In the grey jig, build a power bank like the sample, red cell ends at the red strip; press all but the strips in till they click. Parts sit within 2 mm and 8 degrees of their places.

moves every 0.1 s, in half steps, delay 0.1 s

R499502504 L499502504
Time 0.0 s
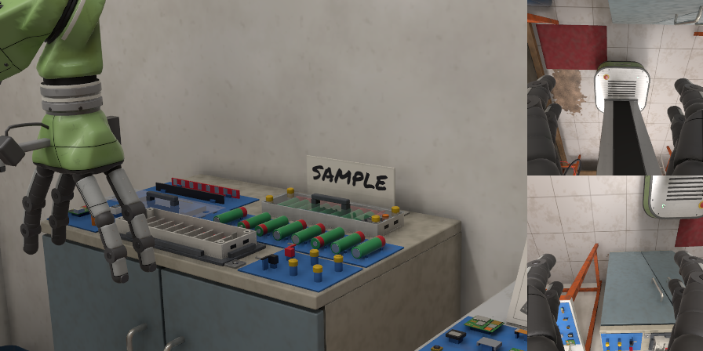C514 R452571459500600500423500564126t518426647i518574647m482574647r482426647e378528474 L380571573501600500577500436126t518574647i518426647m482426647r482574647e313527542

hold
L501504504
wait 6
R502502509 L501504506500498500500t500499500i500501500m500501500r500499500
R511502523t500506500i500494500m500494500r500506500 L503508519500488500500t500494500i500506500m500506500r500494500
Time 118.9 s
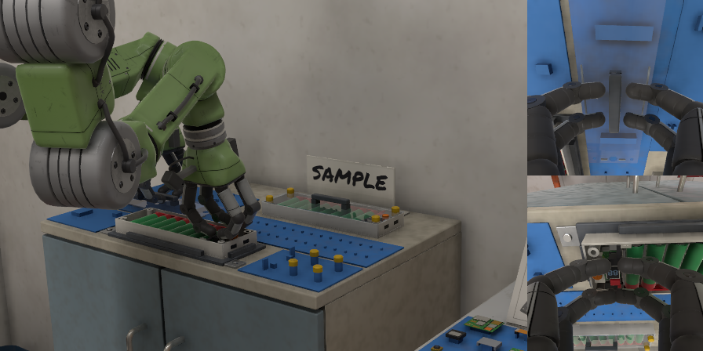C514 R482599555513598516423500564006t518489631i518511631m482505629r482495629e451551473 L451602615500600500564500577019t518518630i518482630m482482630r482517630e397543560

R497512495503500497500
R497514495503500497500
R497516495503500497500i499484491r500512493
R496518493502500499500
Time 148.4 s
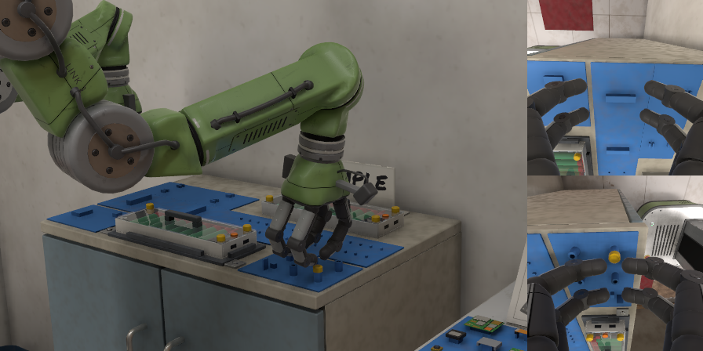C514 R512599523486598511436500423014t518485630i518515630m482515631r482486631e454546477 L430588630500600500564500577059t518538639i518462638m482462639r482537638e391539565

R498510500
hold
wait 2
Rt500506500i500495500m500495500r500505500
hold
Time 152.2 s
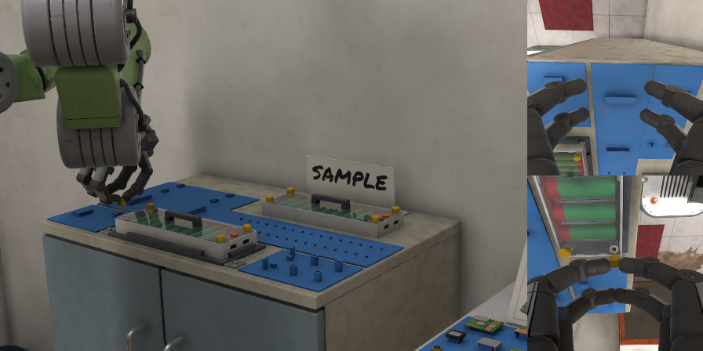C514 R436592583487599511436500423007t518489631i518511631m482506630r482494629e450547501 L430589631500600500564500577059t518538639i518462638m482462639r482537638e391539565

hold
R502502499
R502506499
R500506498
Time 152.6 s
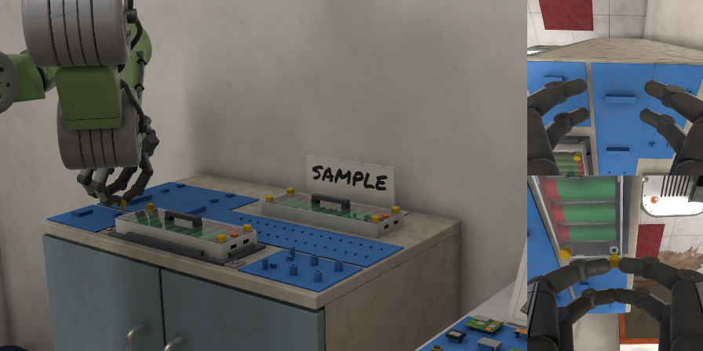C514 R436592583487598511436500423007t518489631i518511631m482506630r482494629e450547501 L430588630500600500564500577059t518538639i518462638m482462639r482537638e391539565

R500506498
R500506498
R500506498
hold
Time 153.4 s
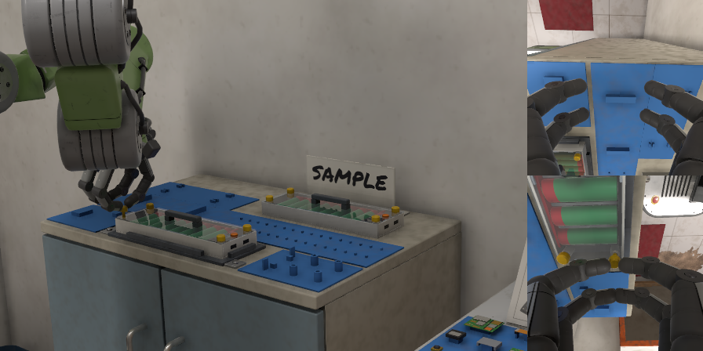C514 R436595583487598511436500423007t518489631i518511631m482506630r482494629e450547501 L430588630500600500564500577059t518538639i518462638m482462639r482537638e391539565

R501512496
R500512498
R500512498
R499516496
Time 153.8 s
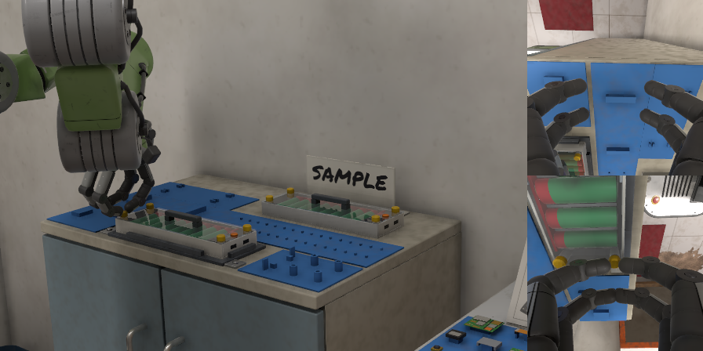C514 R436597583487598511436500423007t518489631i518512631m482506630r482494629e450547500 L430588630500600500564500577059t518538639i518462638m482462639r482537638e391539565

R499518494
R499520494
Ri500484492
hold
hold
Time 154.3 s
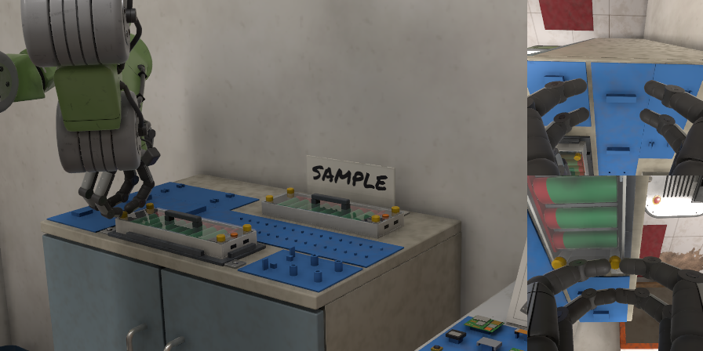C514 R436597583487598512436501423008t518489630i518512630m482506630r482494629e450547500 L430588630500600500564500577059t518538639i518462638m482462639r482537638e391539565

R501508494t500505497i500491496m500493496r500507496
R501502496t500499500i500499500m500499500r500501500
R501498496i500501500m500501500r500499500
R501490496t500498500i500502500m500502500r500498500
R501474496t500497500i500503500m500502499r500498499
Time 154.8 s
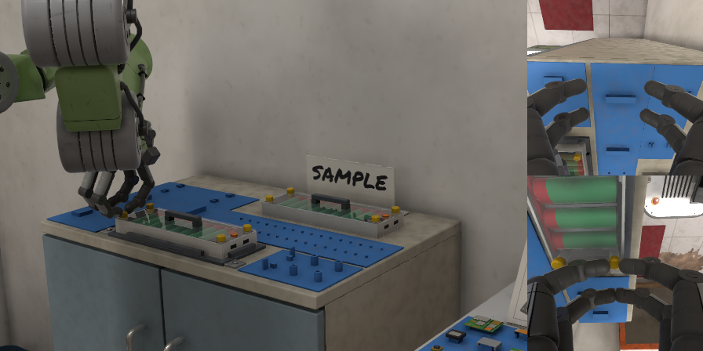C514 R436597583487599511436500423008t518488630i518512630m482507630r482494630e450548500 L430589631500600500564500577059t518538639i518462638m482462639r482537638e391539565

R508460494t500493500i500507500m500510500r500490500
R538464478498500500500t500489501i500512501m500515501r500485501
R571472462497500497500t500485502i500516501m500519501r500480501
R593482449497500495500t500484505i500518507m500520504r500480504
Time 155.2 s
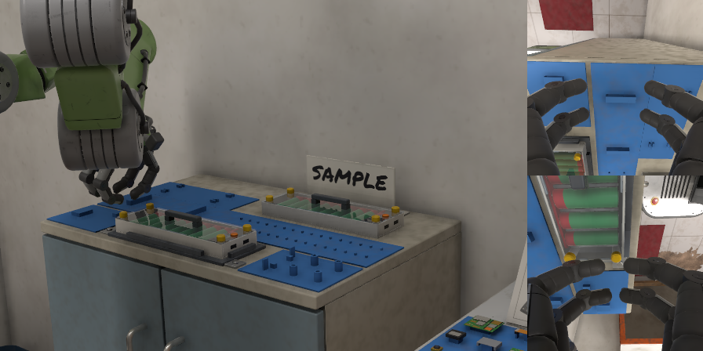C514 R440591581487599511436500423021t518481630i518518630m482515630r482485630e451547499 L430588630500600500564500577059t518538639i518462638m482462639r482537638e391539565

R602488445497500495500t500485509i500516510m500518508r500482508
R605490443495500495500t500492506i500509506m500512507
R605492443495500495500
R605492443495500495500
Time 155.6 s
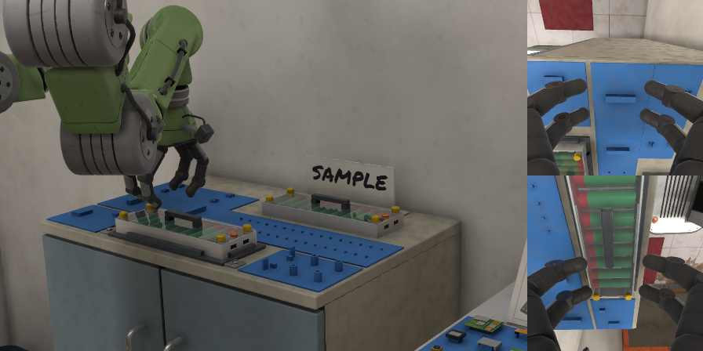C514 R461587570490599509436500423059t518463638i518538639m482537637r482463637e455547492 L430588630500600500564500577059t518538639i518462638m482462639r482537638e391539565

R607492442493500494500
R607492442494500492500
R606492444496500493500t500499500
R606492444495500495500
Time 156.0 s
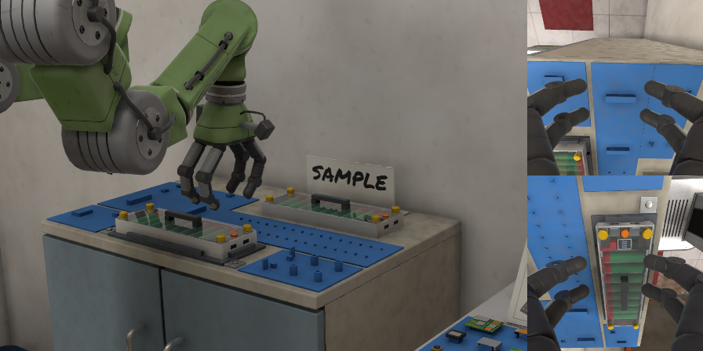C514 R485586558493600506436500423059t518463638i518538638m482538638r482462638e457545487 L430588630500600500564500577059t518538639i518462638m482462639r482537638e391539565

R607490442495500495500
R605490441496500493500
R605490443496500493500
R600492446493500494500
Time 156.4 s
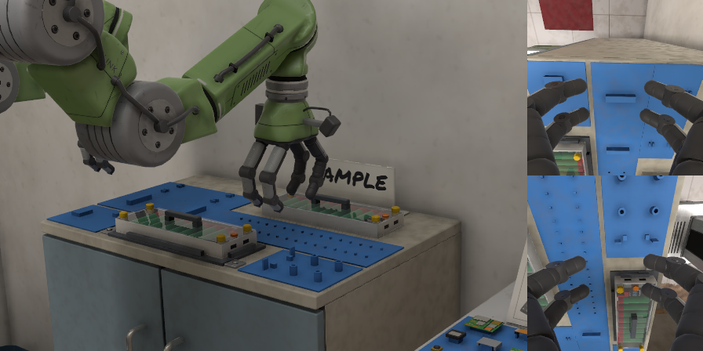C514 R508584546496600504436500423060t518462638i518538638m482538638r482462638e462542487 L430588630500600500564500577059t518538639i518462638m482462639r482537638e391539565

R589492450495500495500
R567492463497500495500
R545494474497500495500
R522496487
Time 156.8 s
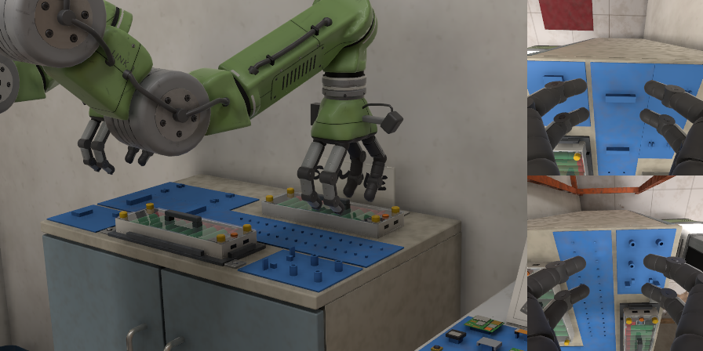C514 R527582536498600501436500423060t518462638i518538638m482538638r482462638e469539489 L430588630500600500564500577059t518538639i518462638m482462639r482537638e391539565

R505498495
hold
hold
hold
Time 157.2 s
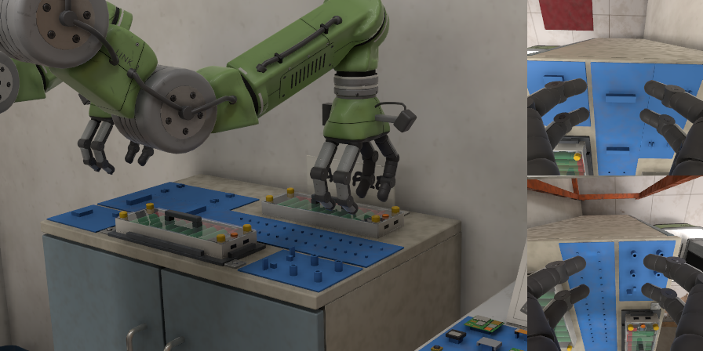C514 R530582535500600500436500423060t518462638i518538638m482538638r482462638e470539490 L430588630500600500564500577059t518538639i518462638m482462639r482537638e391539565

hold
hold
hold
hold
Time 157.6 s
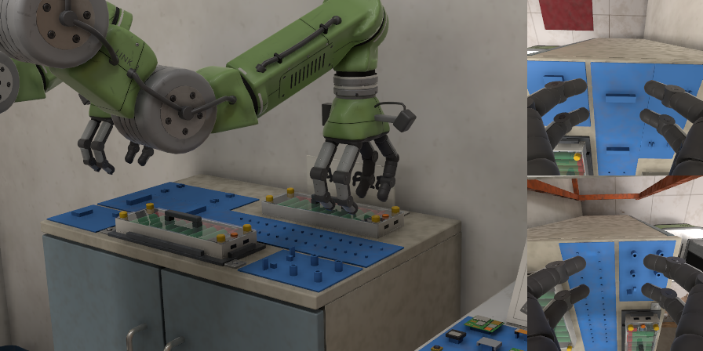C514 R530582535500600500436500423060t518462638i518538638m482538638r482462638e470539490 L430588630500600500564500577059t518538639i518462638m482462639r482537638e391539565

hold
hold
hold
hold
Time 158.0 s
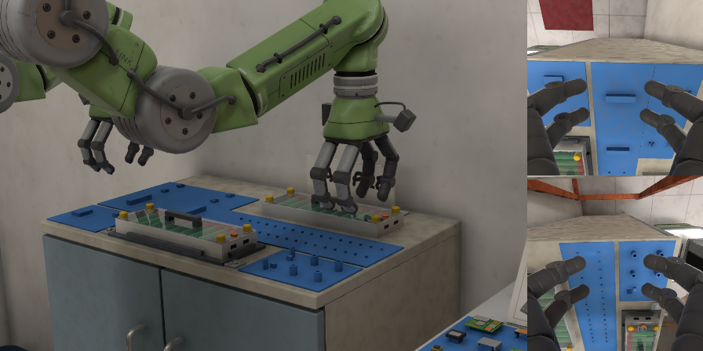C514 R530582535500600500436500423060t518462638i518538638m482538638r482462638e470539490 L430588630500600500564500577059t518538639i518462638m482462639r482537638e391539565

done
